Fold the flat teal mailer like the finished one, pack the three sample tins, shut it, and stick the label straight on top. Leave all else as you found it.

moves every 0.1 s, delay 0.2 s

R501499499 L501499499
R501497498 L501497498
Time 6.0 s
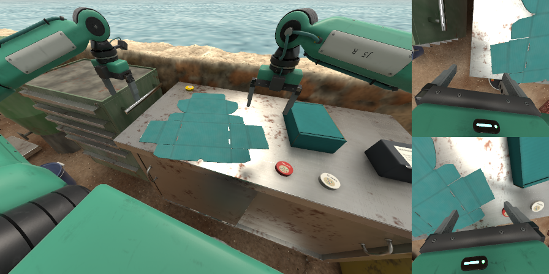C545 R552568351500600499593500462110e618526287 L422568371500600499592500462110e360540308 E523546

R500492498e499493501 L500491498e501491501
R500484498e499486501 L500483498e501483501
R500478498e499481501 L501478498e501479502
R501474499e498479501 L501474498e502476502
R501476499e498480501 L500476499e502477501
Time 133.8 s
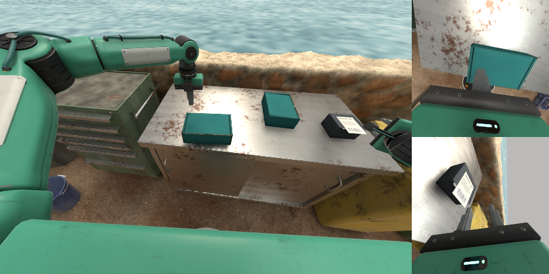C548 R669594349549534581518406529039e661564214 L483593383500600500600500494000e406529330 E503549

R503525501506486497500
R502524501507486497497
R502522504507486497500e499510501
R501520507506486498500e500512507
R500516510505489498500e500515509
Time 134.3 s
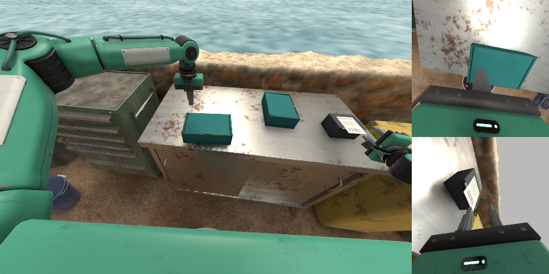C548 R671607351529521593507402520036e660568210 L483593383500600500600500494000e406529330 E503549

R501510511503492499500e503502516
R501505514503493499500e507482526
R500504518502493499500
R498501518502494500500
R498500510
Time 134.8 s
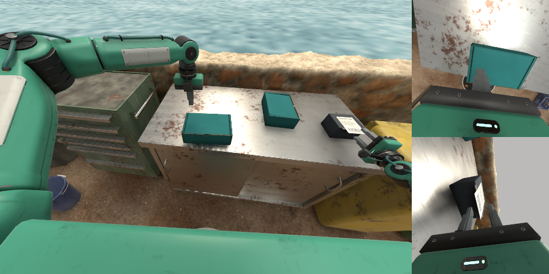C548 R672614359513514598501401514036e662566221 L483593383500600500600500494000e406530330 E503549

R499498502500499500500
L499498498
R499497498500500500464
hold
hold
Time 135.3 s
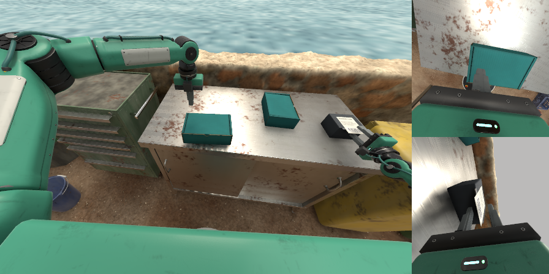C548 R672614362510514599501401514028e662563225 L483593383500600500600500494000e406530330 E503549

hold
hold
hold
R498480496e500501490
R496462494e498503480
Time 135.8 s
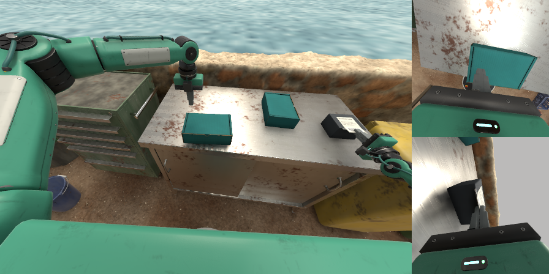C548 R672614362510514599501401514000e662563225 L483594383500600500600500494000e406530330 E503549

R485461491e498499481
R473465493e499491490
R459477498
R450487501
R447493501500499500500
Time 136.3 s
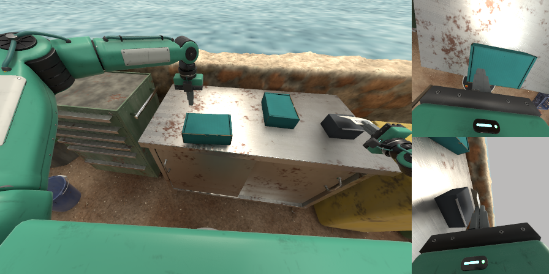C548 R661598360510514599501401514000e661561217 L483594383500600500600500494000e406530330 E503549

R446493501
R446493501
R447493501
R446494501e502502527
R446494502
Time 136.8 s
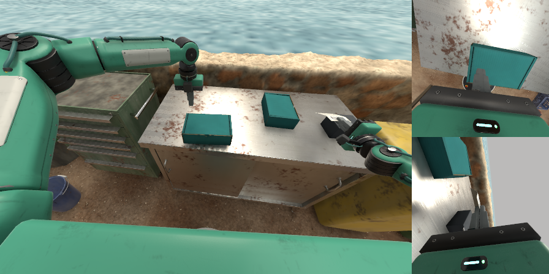C548 R632595360509514599501401514000e663558225 L483594383500600500600500494000e406530330 E503549

R446494502
R446494502
R446494502
R446495502500499500500
R446495502e490499555
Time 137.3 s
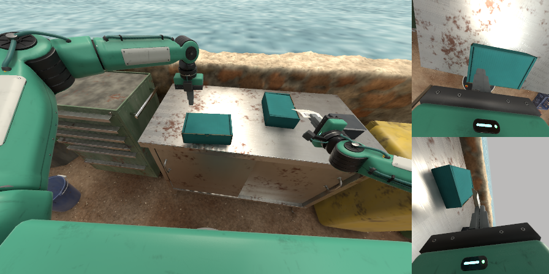C548 R603591361509514599501401514000e662558245 L483593383500600500600500494000e406529330 E503549

R446495502e485497560
R446496502
R446497502
R446498502e470505561
R446499502501499500500e465504559
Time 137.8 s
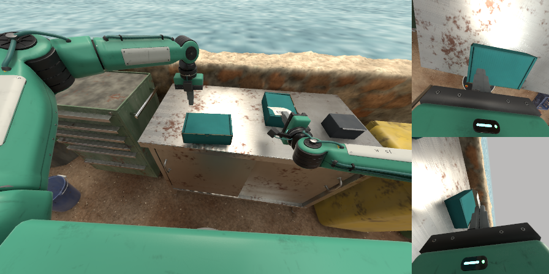C548 R573590363508514599501401514000e653558277 L483593383500600500600500494000e407529329 E503549

R446500502e459505557
R446502502e456509553
R446503502e452510549
R447504502500499500500e451512542
R447505502e451512537
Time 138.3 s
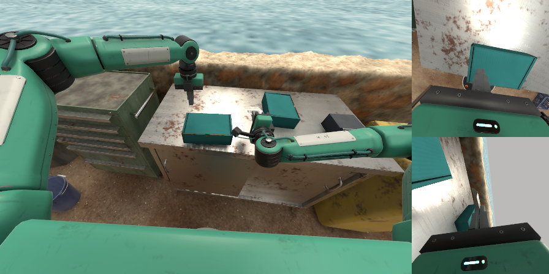C548 R544591364507513599501401513000e630562307 L483593383500600500600500494000e407529329 E503549

R447506501e448511534
R447507501e447513529
R447508502500499500500e448514523
R448508502e449512519
R452508501e452511515
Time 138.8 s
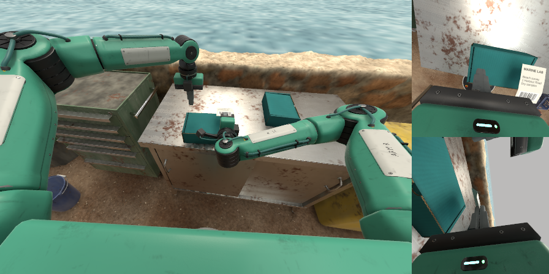C548 R514595365506513599501401513000e601569324 L483593382500600500600500494000e407529329 E503549

R470504500
hold
hold
hold
hold
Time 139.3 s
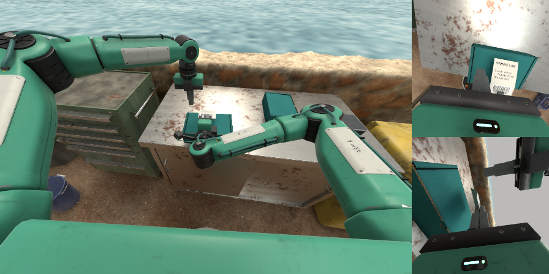C548 R501597366506514599501401514000e587571328 L483593382500600500600500494000e407529329 E503549

hold
R501500499
hold
hold
R501499499
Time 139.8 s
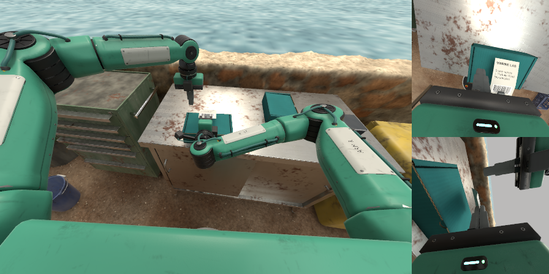C548 R501597366506514599501401514000e587571328 L483593382500600500600500494000e407529329 E503549

hold
hold
R500513497500499500500 L519509499
R500527495 L538520500
R502527496 L546524501500499500500e540515514
R501518497 L542524501e538513511
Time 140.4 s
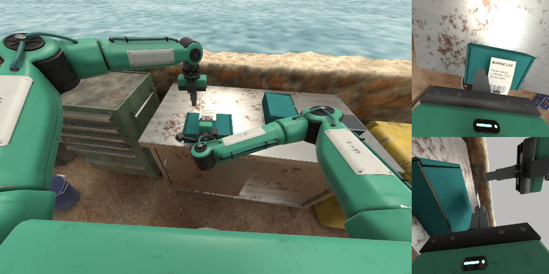C548 R502603365505514599501401514000e588575328 L491597383500600500600500494000e414532332 E503549

R500512496 L524530499e525516508
R499509496 L507535498e509520505
R499505497 L499530499e504518504
L498520499
L500509499
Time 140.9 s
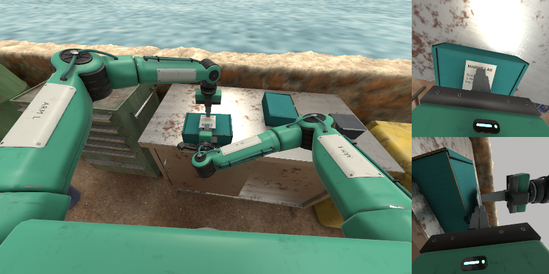C548 R501611364505514599501401514000e587580327 L502614383500600500600500495000e424540336 E503549

hold
R500499499
hold
hold
hold
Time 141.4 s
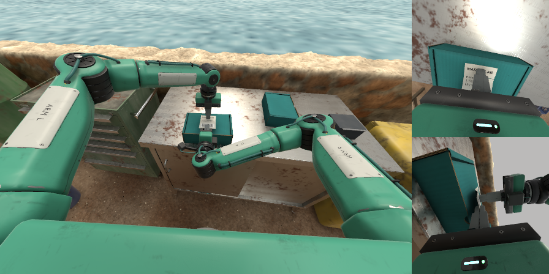C548 R501611365505514599501401514000e587580327 L503615384500600501600500495000e424541336 E503549

hold
R500498499500500500512
hold
R500497499
R500497498
R500498487
R501498477499500500500e497503500
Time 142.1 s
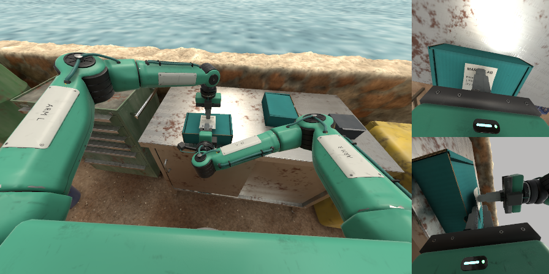C548 R501610364505514599501401514012e587579328 L503615384500600501600500495000e424541337 E503549

R508495478496500500500e506498499
R517492485491500501508e517494496
R525489491487500501500
R529487494485500501517
R531487496484500501500
